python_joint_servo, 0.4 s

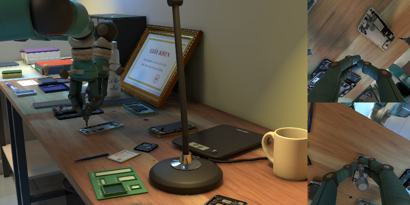R joints 111 57 -83 101 94 -81 -50, 513 -119 77, 0 0 -100, -47 88 0, 4, tips 0 -11 145, 12 10 146, -12 11 145. L joints 108 27 -70 47 -81 95 -95, 581 20 57, -28 -12 -95, -70 -65 29, 0, tips 0 4 144, 12 -3 146, -12 -4 146. Torso joints 382. Base. Camera 172 -1256 391, 43 87 -25, 90 -45 -2
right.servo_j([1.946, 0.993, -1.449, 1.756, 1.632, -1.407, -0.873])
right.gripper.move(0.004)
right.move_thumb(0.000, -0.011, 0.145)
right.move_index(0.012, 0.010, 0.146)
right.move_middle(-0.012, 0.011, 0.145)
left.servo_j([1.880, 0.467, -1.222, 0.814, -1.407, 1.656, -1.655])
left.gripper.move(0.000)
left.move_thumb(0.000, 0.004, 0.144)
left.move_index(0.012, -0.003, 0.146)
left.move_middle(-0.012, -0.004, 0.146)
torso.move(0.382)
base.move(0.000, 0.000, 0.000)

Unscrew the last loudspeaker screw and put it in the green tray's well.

right.servo_j([1.971, 0.996, -1.474, 1.765, 1.645, -1.394, -0.035])
right.gripper.move(0.000)
right.move_thumb(0.000, 0.009, 0.134)
right.move_index(0.012, -0.006, 0.138)
right.move_middle(-0.012, -0.006, 0.138)
left.servo_j([1.884, 0.471, -1.220, 0.820, -1.407, 1.658, -1.651])
left.move_thumb(0.000, 0.004, 0.143)
left.move_middle(-0.012, -0.004, 0.145)
torso.move(0.381)
